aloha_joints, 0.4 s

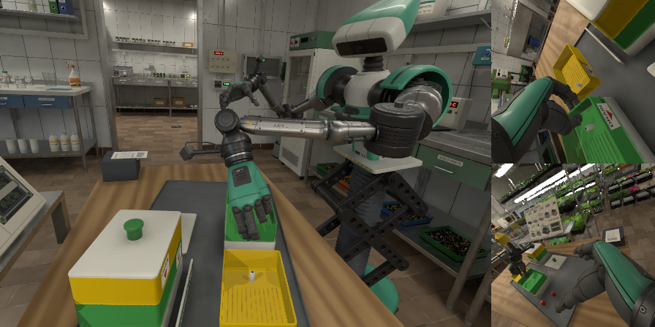R joints 42 47 -19 122 -105 56 -117, 504 -70 276, -3 88 -48, 100 6 4, 96, tips 15 -12 123, 21 106 124, 4 106 125, -13 107 122, -28 104 102. L joints 88 45 -81 66 54 -111 92, 554 411 78, -35 -6 -94, -11 -99 10, 15, tips 15 -31 123, 24 -61 125, 7 -61 125, -10 -42 58, -22 -40 53. Torso joints 215. Camera 670 856 388, -20 -92 -34, -98 19 6
[1.532, 0.791, -1.405, 1.158, 0.941, -1.941, 1.603, 0.16, 0.015, -0.031, 0.123, 0.024, -0.061, 0.125, 0.007, -0.061, 0.125, -0.010, -0.042, 0.058, -0.022, -0.040, 0.053, 0.740, 0.823, -0.333, 2.133, -1.825, 0.983, -2.044, 1.00, 0.015, -0.012, 0.123, 0.021, 0.106, 0.124, 0.004, 0.106, 0.125, -0.013, 0.107, 0.122, -0.028, 0.104, 0.102, 0.215]

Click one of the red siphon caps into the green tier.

[1.577, 0.799, -1.440, 1.166, 0.971, -1.952, 1.602, 0.15, 0.015, -0.032, 0.124, 0.023, -0.061, 0.125, 0.006, -0.061, 0.124, -0.010, -0.039, 0.063, -0.021, -0.039, 0.059, 0.741, 0.824, -0.332, 2.134, -1.824, 0.984, -2.042, 1.00, 0.015, -0.012, 0.123, 0.021, 0.106, 0.124, 0.004, 0.106, 0.125, -0.013, 0.107, 0.122, -0.028, 0.104, 0.102, 0.215]
